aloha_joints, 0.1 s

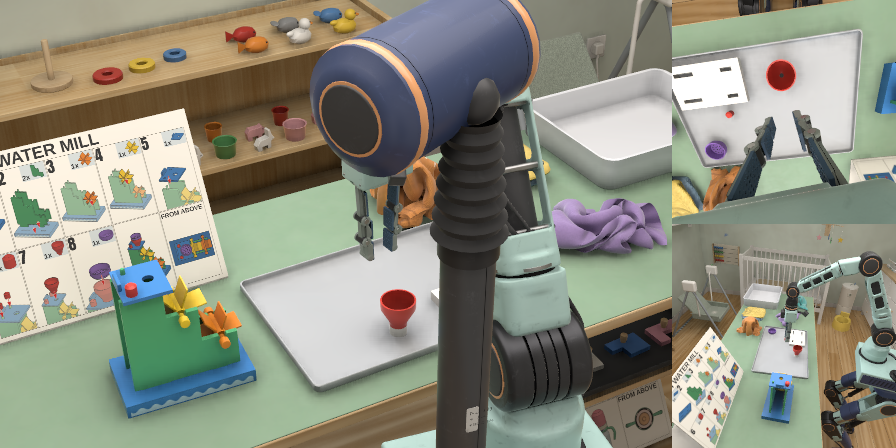R joints 0 23 4 101 -2 55 -13, 511 29 137, 1 0 -100, -30 95 0, 33. Torso joints 274. Base. Camera -823 464 1070, 81 -22 -54, -29 -96 -3
[-0.003, 0.404, 0.070, 1.769, -0.033, 0.964, -0.219, 0.24, 0.274, 0.000, 0.000, 0.000]

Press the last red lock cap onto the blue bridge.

[0.064, 0.451, 0.040, 1.748, -0.032, 0.936, -0.273, 0.24, 0.274, 0.000, 0.000, 0.000]
